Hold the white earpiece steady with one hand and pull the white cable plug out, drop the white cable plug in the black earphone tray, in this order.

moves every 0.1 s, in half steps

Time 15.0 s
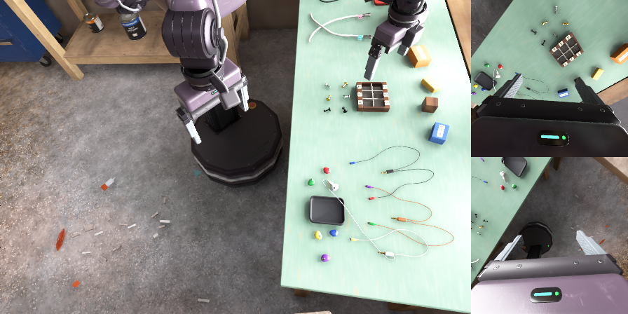C559 R477621343500600500418500443110e412547382 L578644391500600500582500557110e569567465

R498498502 L498498502
hold
R496496499498498498500
R489494494498496498500
R481490487497494496500
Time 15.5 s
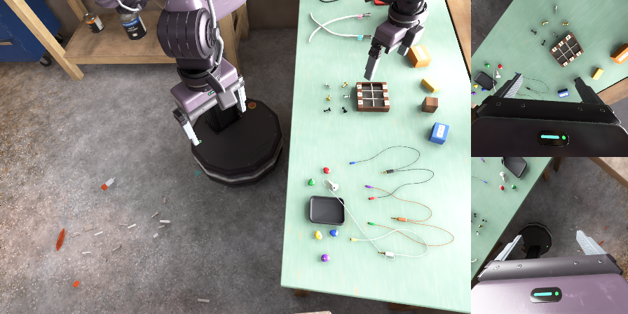C559 R475620342501600499419500441110e411547382 L578644391500600500582500557110e569567465

R476484482495492495500e486490511
R467480478493488495500e481486516
R461478475493486493500e474490515
R456478470490484492500e466492517
R449476469490482492500e461494518
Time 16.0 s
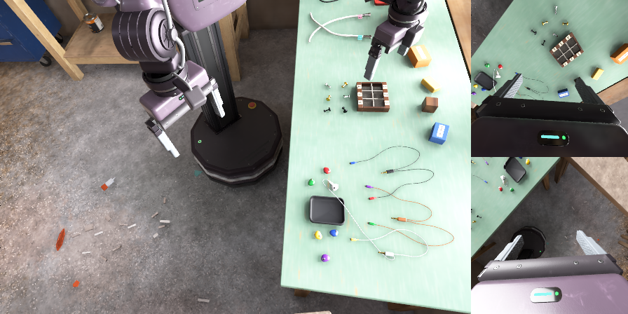C559 R465615334508599493428501431110e402545387 L578644391500600500582500557110e569567465

R443476470490480492500e457496520
R441476470488476490500e452498525
R438478473488474488500e446504526
R437484477485472487500e442508527
R439490479485468485500e442514529
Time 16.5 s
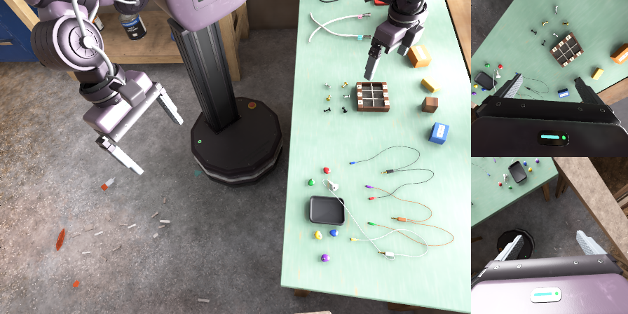C559 R448610325523596485448499415110e385545394 L577644391500600500582500557110e569567465

R444494482483466485500e444520527
R449500487483464483500e442528525 L501500504
R458506494481460483500e444534525
R469512500478458482500e447542522
R482518501478460480500e450548518
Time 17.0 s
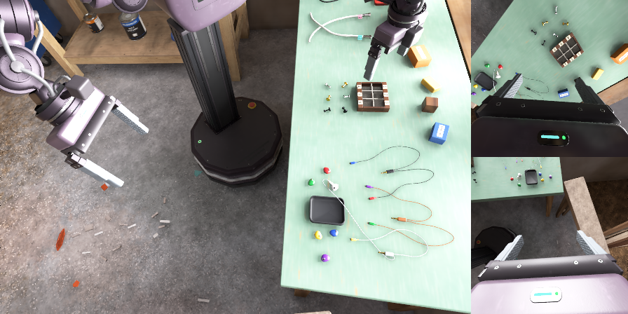C559 R436612322546587481482488402110e368555403 L577644391500600500582500557110e569567465

R488536502485474476500e452562507
R494556501501496471500e458578496
R508566499509506470500
R529564501507504472500
R550558505505498475500e489580476
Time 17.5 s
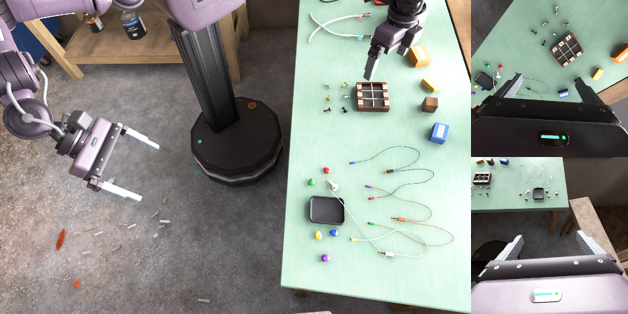C559 R439628321568571484484493401110e357575403 L577644391500600500582500557110e569567465

R567552512503494475500e500580469
R582544515502492477500e510574466
R594536521501488482500e520568457
R598526524497486484500
R598512524491484485500
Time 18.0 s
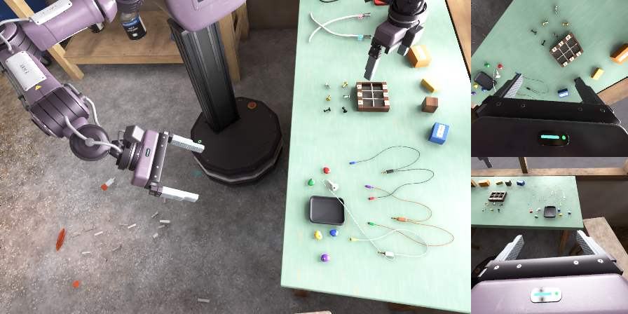C559 R464638325582557493495496400110e360593394 L578644391500600500582500557110e569567465

R597504527487482486500e533544459
R591496528488482488500e534524463
R587490528486484488500e534514465
R583488531484484491500e536514465
R573490531487484494500e537510469
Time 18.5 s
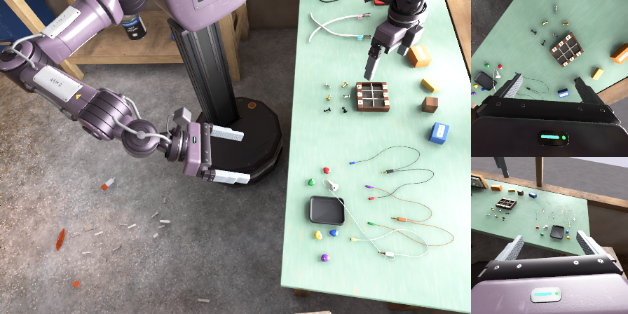C559 R489637333588548501510482402110e369600384 L578644391500600500582500557110e569567465

R564490529487486494500e535504469
R556490526489488496500e532502476
R546490526491490496500e527504481
R537490522491492498500e525502481
R528492517494494499500e521498484
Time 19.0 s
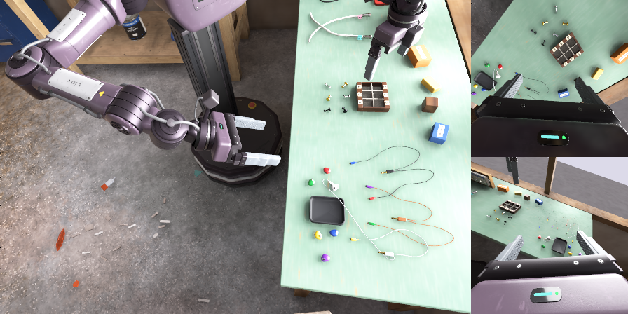C559 R502635338589545506520473406110e376601379 L577644391500600500582500557110e569567465

R519494513496496499500
R510496508496498499500
R503498506
hold
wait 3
R501496504
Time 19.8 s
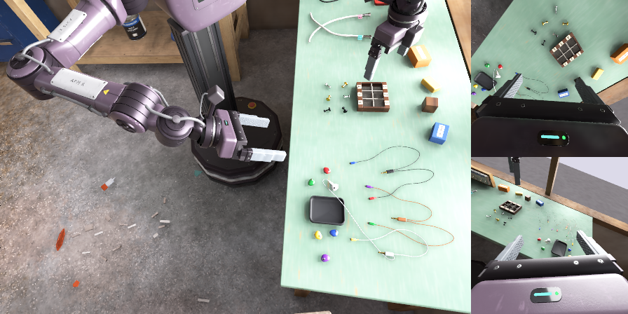C559 R504635340589545506521471407110e377600378 L578644391500600500582500557110e569567465

hold
hold
R499498504
hold
hold
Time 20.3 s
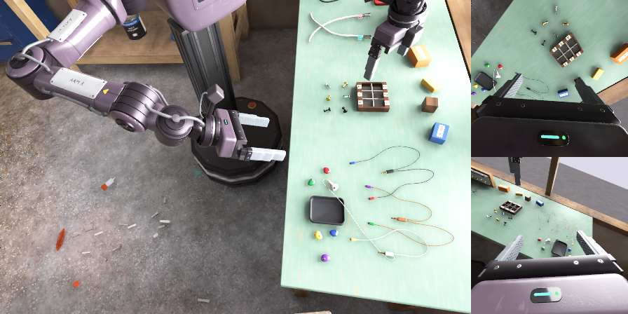C559 R504635340589545506521471407110e377600378 L577644391500600500582500557110e569567465

R501500504 L501502504
R501512504e507512495 L501512504e497514493
R501526504e507530495 L499526504e497530493
R500538502e507540497 L498540502e497542494
R500550502e507544497 L500550502e499548494
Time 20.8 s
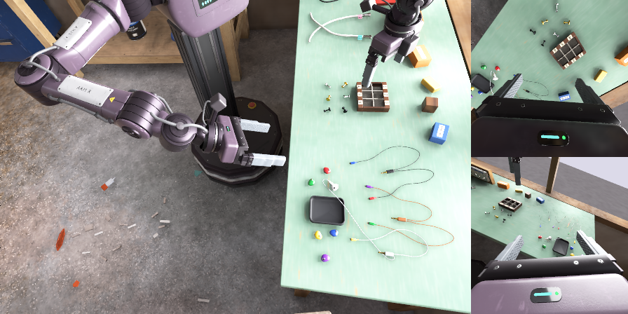C559 R504642340589545506521471407110e377606378 L577651391500600500582500557110e569573465

R500544502e506542497 L501544504e499546494
R501538504e506540497 L501540504e497542494
R501534504e506540497 L499536504e497540494
R501536504e506540497 L499536504e497540493
R500534502e506538497 L501534504e497540493
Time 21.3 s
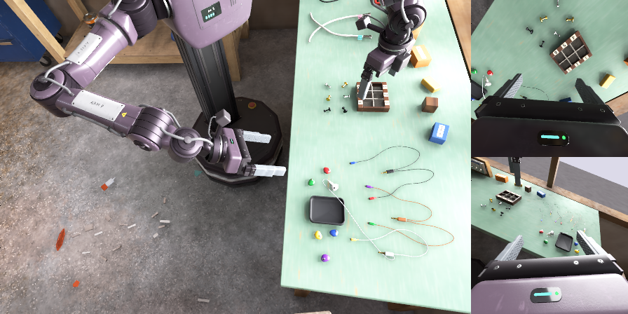C559 R504654340589545506521471407110e377617378 L577663391500600500582500557110e570584465

R500534502e506538497 L500536502e497540493
R500532502e506538497 L500534502e497538493
R500530502e506536497 L501532504e497536494
R499522504e506532497 L499524504e495532495
R499510504e504522497 Le493522495
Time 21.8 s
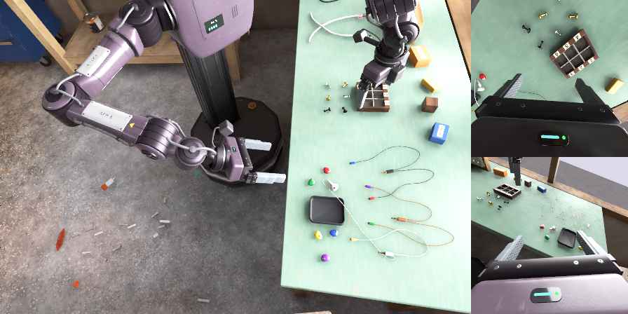C559 R504662340589545506521471407110e377626378 L577671391500600500582500557110e570593465

hold
hold
hold
hold
R500500502500500500460 L494504491497518496460e488490490
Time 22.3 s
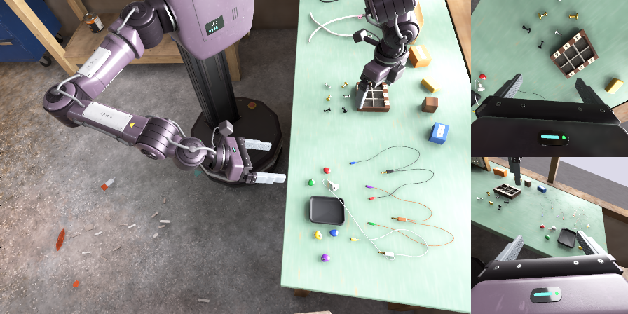C559 R504662340589545506521471407110e377627378 L577671391500600500583500556110e569594465

R501500504500500500460 L488504478495538495460e477474486
R501498504500500500460 L480504469492552491460e475474484
R500498502 L476506462490562490460e479486486
R500498502500500500460 L476508460490566490460e484500483
R500498502500500500460 L478508459492566489460
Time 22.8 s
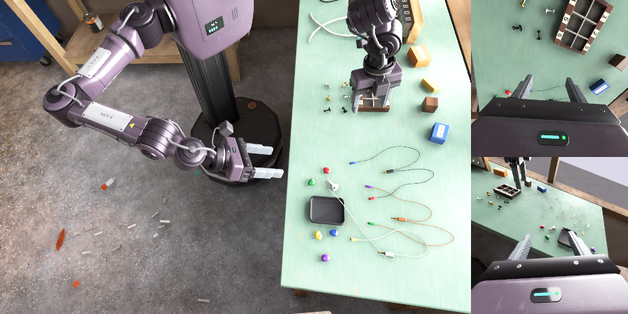C559 R504662340589545506521471406070e377628378 L571673380506599490600494503060e564589462

R501498504500500500460 L476508460493566487461
R501498504500500500460 L476508460493566485500
R498498502500500500460 L474508460495566483500
R500498502500500500460 L476508460495566483500
L476508458497566482500e481510473
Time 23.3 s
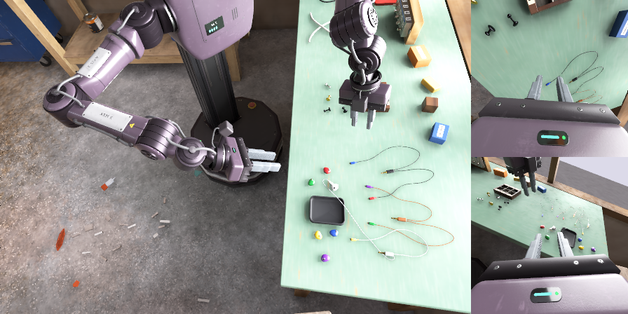C559 R504662340589545506521472406024e377628378 L565676368512597480579478443029e559588456

L476510458499566482500e478514470
R501500504 L474512458500566480500e476516470
L474510458500566478500e478522470
L474510458500564478500
L474512458502564477500e472522469
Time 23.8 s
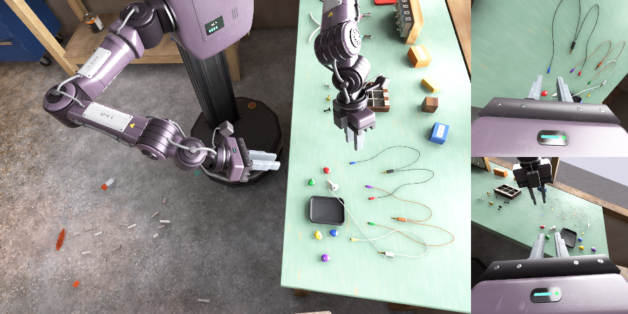C559 R504662340589545506521472406020e377627378 L557679355516595472525468408029e553592449

L474512458503564475500e471528467
L474514460503564475500e467526466
L474512460505564475500e465530468
L474512458505564475500e463536464
L474514460507562474500e461540467
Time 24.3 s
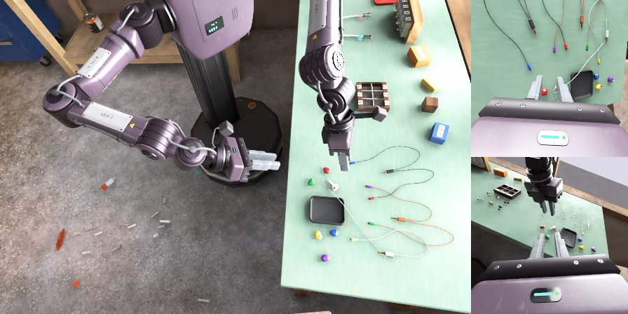C559 R504662340589545506521471406020e377627378 L550683343520592466459476412029e544599440

L477514464509562472500e457542467
L477514464509562472500e453546468
L477512466509558474500e450546471
L481510475508548478500e457540478
L487506484505534485500e469532486
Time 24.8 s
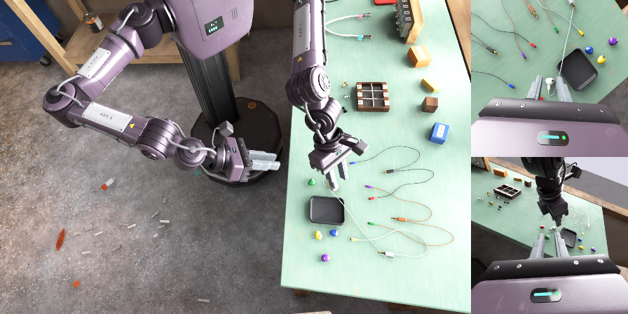C559 R504662340589545506521471406020e377627378 L544687333522590463417498444029e533609433

L495502493500518492500
hold
L501498506
hold
hold
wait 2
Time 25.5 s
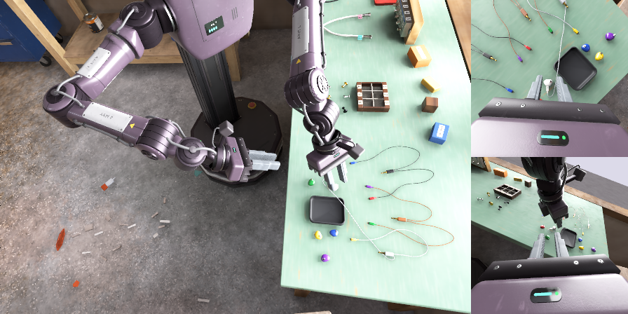C559 R504662340589545506521471406020e377627378 L544687332523590462415500448029e532610433

L501498508
L502498510
hold
hold
hold
L499514504502498500500
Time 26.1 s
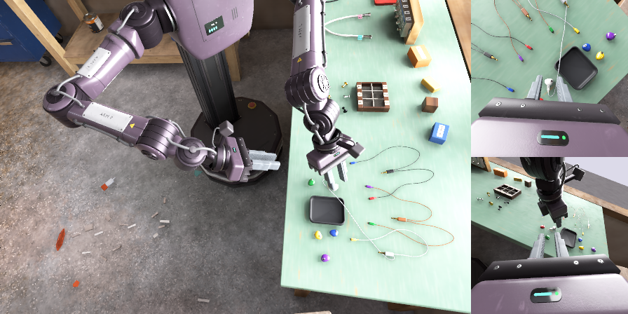C559 R504662340589545506521471406020e377627378 L544687332523590462415500448029e533610433

L501528504
L501528504
L501522506e499530496
L499520506
L501518506
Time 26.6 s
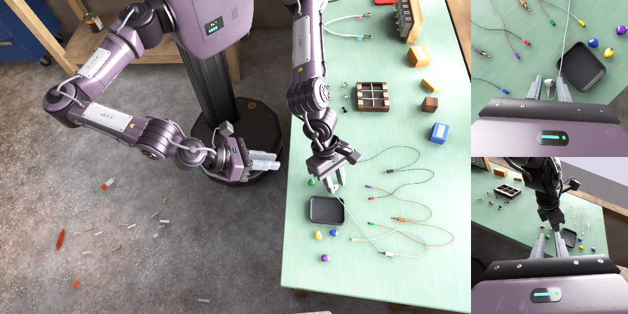C559 R504662340589545506521471406020e377627378 L544695332523590463415500447029e532616432

L499510506
hold
hold
L499502506
L499498504500500500493
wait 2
